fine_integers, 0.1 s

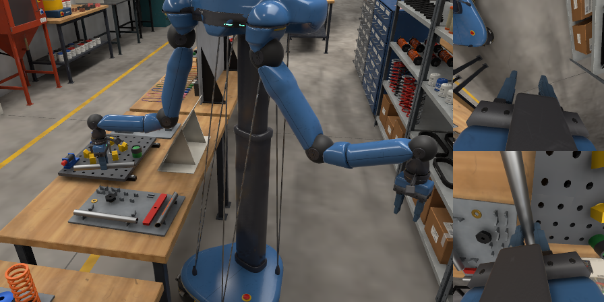R 368 -502 105, 0 1 -100, -67 -74 -1, 25. L 38 745 286, 0 1 -100, 0 100 1, 47. Base. Camera 1098 996 1028, -63 -61 -48, -68 73 -2
36761,-50245,10478,-29197,11307,24,2464,3751,74522,28582,-58,-31389,-215,4736,0,0,0

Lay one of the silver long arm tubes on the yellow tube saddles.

34269,-55358,11255,-29612,10440,15,1430,3746,74537,28563,-59,-31385,-217,4736,3,18,-3
